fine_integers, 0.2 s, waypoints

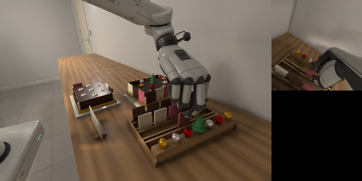R 691 -114 890, -1 0 -100, 8 -100 0, 14, tips 21 48 176, 33 84 178, 9 84 178, -14 57 94, -30 56 85. Camera 438 -406 1121, 27 87 -41, 94 -33 -6
69098,-11365,89026,31376,1301,-109,1445,2131,4807,17648,3347,8383,17837,882,8381,17827,-1394,5703,9356,-3038,5556,8465

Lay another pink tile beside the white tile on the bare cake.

69080,-11408,88132,31370,1307,-71,600,2124,5127,17645,3347,7783,17836,882,7781,17827,-1399,5663,9292,-3007,5559,8468
